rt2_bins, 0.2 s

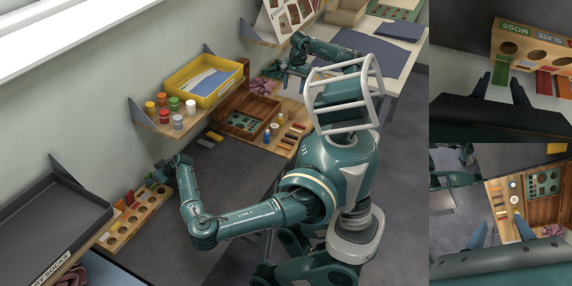R 311 -304 1081, 0 -1 -100, 100 -1 0, 58. L 622 253 880, 70 0 -71, 0 100 0, 44. Base. Camera -134 1045 1958, 40 -65 -65, -85 -52 0

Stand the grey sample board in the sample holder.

0 128 128 128 128 128 128 120 113 126 141 139 127 117 153 128 128 128
